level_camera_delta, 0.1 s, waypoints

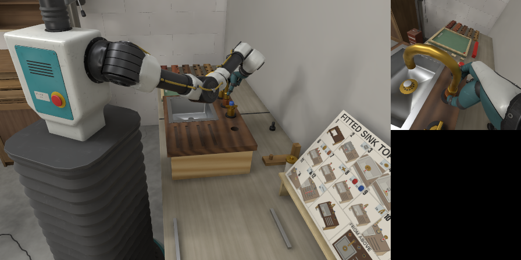R 158 551 1228, -34 94 -5, -13 0 99, 40, tips 15 19 125, 24 74 126, 7 74 125, -10 40 66, -22 39 59. Base. Camera 786, 0 54 84, 100 -1 0

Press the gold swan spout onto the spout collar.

R500499500500501499497t500503500i500497500m500498500r500500500l500500499 B500501500
